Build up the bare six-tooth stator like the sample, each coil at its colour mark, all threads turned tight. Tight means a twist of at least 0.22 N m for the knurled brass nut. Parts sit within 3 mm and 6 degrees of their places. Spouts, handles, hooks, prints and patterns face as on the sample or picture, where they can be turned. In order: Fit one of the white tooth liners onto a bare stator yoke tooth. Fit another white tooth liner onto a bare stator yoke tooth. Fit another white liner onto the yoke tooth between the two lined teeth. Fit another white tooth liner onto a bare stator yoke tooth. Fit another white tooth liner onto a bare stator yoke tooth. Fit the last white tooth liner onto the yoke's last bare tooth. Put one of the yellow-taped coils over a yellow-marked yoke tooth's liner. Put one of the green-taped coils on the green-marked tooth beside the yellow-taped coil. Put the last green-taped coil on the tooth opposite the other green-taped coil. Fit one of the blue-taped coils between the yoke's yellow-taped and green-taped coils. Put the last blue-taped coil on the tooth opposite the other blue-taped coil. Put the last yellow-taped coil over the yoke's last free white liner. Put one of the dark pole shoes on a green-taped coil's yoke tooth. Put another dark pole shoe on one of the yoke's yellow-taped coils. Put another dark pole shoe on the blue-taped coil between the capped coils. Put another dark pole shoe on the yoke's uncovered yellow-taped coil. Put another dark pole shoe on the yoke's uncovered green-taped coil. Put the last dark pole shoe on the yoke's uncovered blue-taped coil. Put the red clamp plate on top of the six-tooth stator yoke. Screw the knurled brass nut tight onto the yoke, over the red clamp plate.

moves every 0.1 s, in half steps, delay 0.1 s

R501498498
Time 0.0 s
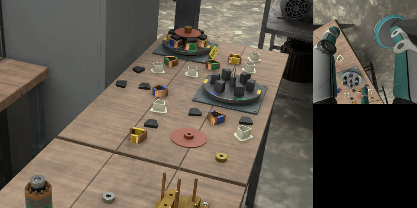C529 R682634730500600500490500401158t500410647i585472647m553573647r447573647l415472647e728512662

B502501499
B508503497
B516505494
R496500499 B525508490
B532511487
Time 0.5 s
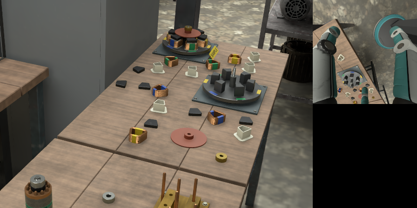C529 R679633730500600500488500401158t500410647i585472647m553573647r447573647l415472647e725512661

B538513485
B543514483
B547515481
B549516480
B551517479
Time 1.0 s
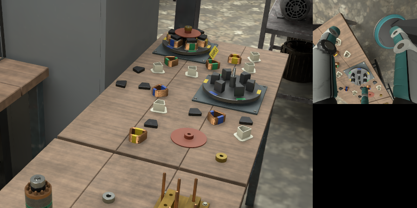C529 R661633731500600500482500402158t500410647i585472647m553573647r447573647l415472647e704512659

B551517479
B550516480
B548515481
B544514482
B539513484
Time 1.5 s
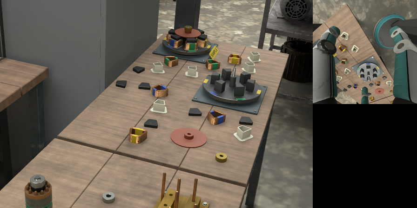C529 R640634733500600500474500403158t500410647i585472647m553573647r447573647l415472647e678512658

B533511486
B527509489
B519507492
B511504496
hold
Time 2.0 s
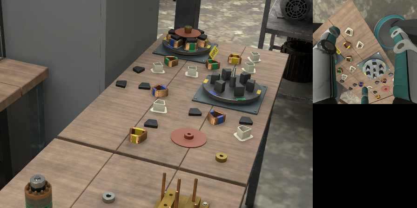C529 R628634734500600500470500405158t500410647i585472647m553573647r447573647l415472647e661512658

hold
hold
hold
hold
hold
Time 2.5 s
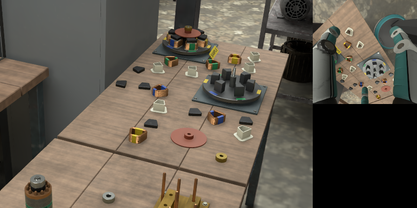C529 R629634734500600500470500405158t500410647i585472647m553573647r447573647l415472647e661512658

hold
hold
R501500498
R501510498e500512500
R501526498e500528500
R501538498e500540500
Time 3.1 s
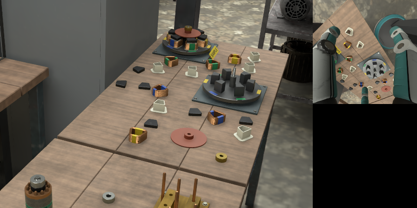C529 R628635734500600500470500405158t500410647i585472647m553573647r447573647l415472647e660513658

R501548498e499544504
R501550498e498544506
R501542498e499542502
R501538498e500540500
R501538498e500540500
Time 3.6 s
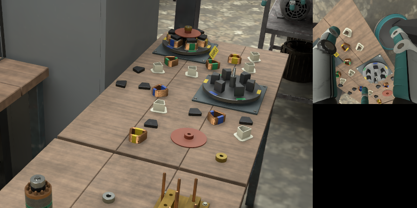C529 R628647734500600500470500405158t500410647i585472647m553573647r447573647l415472647e660524659

R501540498e500540500
R500538500e500540500
R500528500e502538494
R501512498e504524493
hold
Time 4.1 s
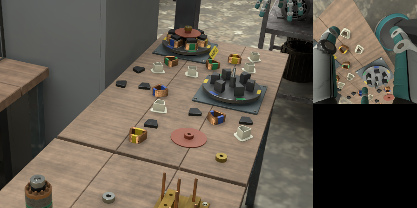C529 R628658734500600500470500405158t500410647i585472647m553573647r447573647l415472647e660535659

hold
hold
hold
R500504503500502500500t500501500i499500500m499499500r501499500l501500500
R500510506500504500500t500504500i496501500m497496500r503496500l504501500
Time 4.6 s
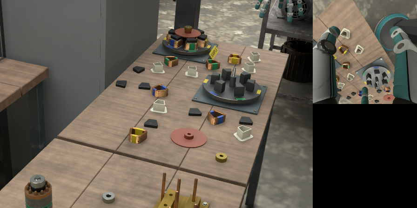C529 R628658734500600500470500405158t500410647i585472647m553573647r447573647l415472647e660536658

R498514512500508500500t500508500i493503500m496494500r504494500l507503500
R495518515500510500500t500510500i491503500m495492500r505492500l509503500
R496522517500508500500t500510500i490503500m494492500r506492500l510503500
R494526519500508500500t500508500i490503500m494492500r506492500l510503500
R496528520502508501500t500506500i490503500m494492500r506492500l510503500
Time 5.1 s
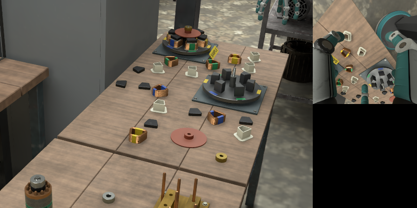C529 R627663738500600499463500407138t500423647i573476647m545562647r455562647l427476647e658538663

R496530520502508501500t500505500i490503500m494491500r506491500l510503500
R494534519500508500500t500506500i490503500m494491500r506491500l510503500
R494536519500510500500t500507500i490504500m494491500r506491500l510504500
R494538519500510500500t500508500i490504500m493491500r507491500l510504500
R494538519502508501500t500508500i489504500m493491500r507491500l511504500
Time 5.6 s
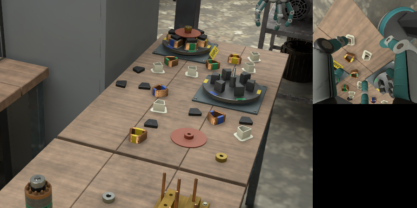C529 R626673744500600499455499411110t500433647i558481647m536549647r464549647l442481647e655543672

R494540519502508501500t500508500i489503500m493491500r507491500l511503500
R496540517500510500500t500508500i489503500m493491500r507491500l511503500
R496540517501508498500t500508500i489503500m493491500r507491500l511503500
R496540520503508500500t500509500i489504500m493490500r507490500l511504500
R494540519502508501500t500510500i488504500m493490500r507490500l512504500
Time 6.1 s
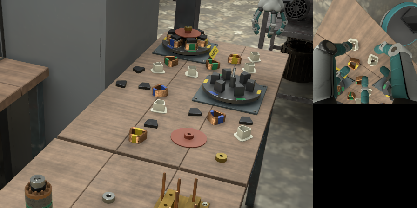C529 R624684750500600500448500414080t500446647i543486647m526536647r474536647l457486647e651550681

R494538519500510500500t500511500i494502500m496495500r504495500l506502500
R496536517500510500500t500511499i495502499m497496499r503496499l505502499
R496536517502508501500t500511499
R496534520502508501500t500506500
R497532519500508500500t500505500i499500500r501499500l501500500
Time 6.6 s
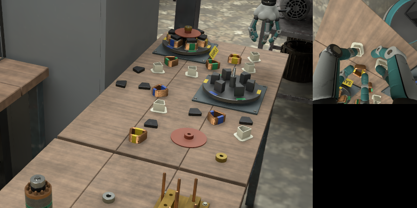C529 R622695756500600500441500419056t500462646i533489646m520528646r479528646l467489646e648558690

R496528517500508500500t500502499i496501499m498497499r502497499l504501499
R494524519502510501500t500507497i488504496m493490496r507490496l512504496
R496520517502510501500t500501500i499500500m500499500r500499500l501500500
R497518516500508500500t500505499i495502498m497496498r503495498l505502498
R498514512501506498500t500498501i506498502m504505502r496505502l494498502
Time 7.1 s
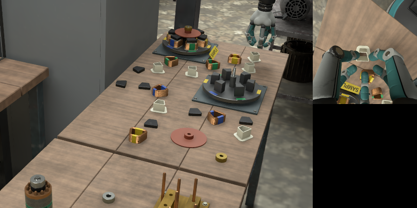C529 R620703761500600500434499425044t500467645i527491645m517523645r483523645l473491645e646565696

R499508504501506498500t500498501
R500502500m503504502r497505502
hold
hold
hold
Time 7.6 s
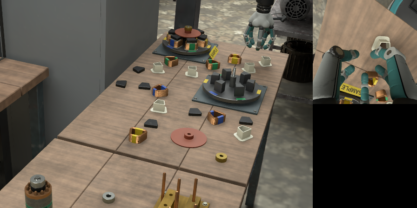C529 R620705763501600500432500427051t500466646i532490646m520527646r480527646l468490646e645568698

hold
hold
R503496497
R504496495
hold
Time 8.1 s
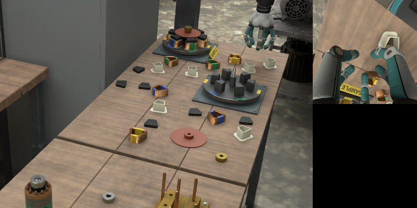C529 R620705763501600500432500427051t500466646i532490646m520527646r480527646l468490646e646568698

hold
hold
R529504469502504501500
R556510440502506501500
R568510427500506500500
R563510433500506500500
